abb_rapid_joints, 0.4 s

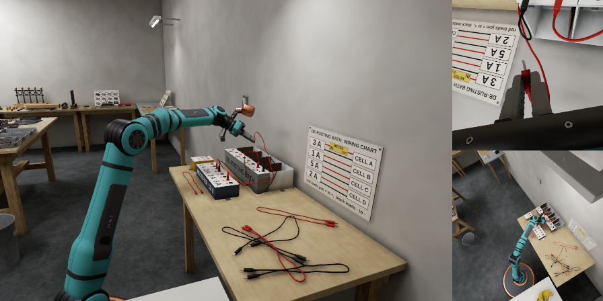R joints -24 19 75 -56 64 47, 932 210 272, 68 -51 -53, 30 85 -43, 10. Camera 77 -890 619, 51 81 -28, 85 -53 1
MoveAbsJ [-24.2,18.9,75.0,-56.2,63.7,46.9], vmax, fine, tool0;
g_MoveTo 10.3;

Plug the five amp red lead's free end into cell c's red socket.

MoveAbsJ [-30.0,25.3,71.0,-63.1,62.2,78.5], vmax, fine, tool0;
g_MoveTo 0.2;
